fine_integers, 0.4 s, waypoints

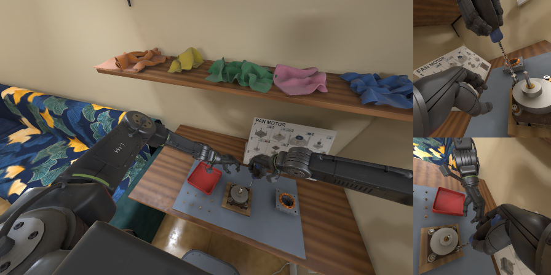R 473 -62 247, -9 3 -100, 70 71 -4, 20, tips 12 19 104, 19 52 105, 5 53 106, -9 36 47, -18 35 43. L 520 21 141, -3 -42 -90, -52 78 -35, 26, tips 12 -20 104, 20 -59 106, 5 -58 105, -8 -34 55, -18 -33 50. Base. Camera 131 27 753, 66 23 -71, 33 -94 0
47254,-6204,24711,-11619,-28190,5,2017,1221,1946,10389,1927,5158,10460,468,5287,10554,-866,3569,4726,-1831,3515,4274,51978,2070,14074,7795,-28235,6153,2578,1221,-2019,10421,1991,-5871,10563,529,-5843,10513,-847,-3377,5543,-1814,-3308,5025,0,0,0

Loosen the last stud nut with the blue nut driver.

48057,-6102,25071,-18830,-24297,-763,525,1251,3164,10136,1958,4970,10448,442,4368,10200,-898,3502,4701,-1798,3515,4264,51974,2057,14073,7791,-28243,6160,2591,1232,-2009,10423,2004,-5891,10482,527,-5860,10489,-849,-3381,5553,-1767,-3280,4948,-2,1,3
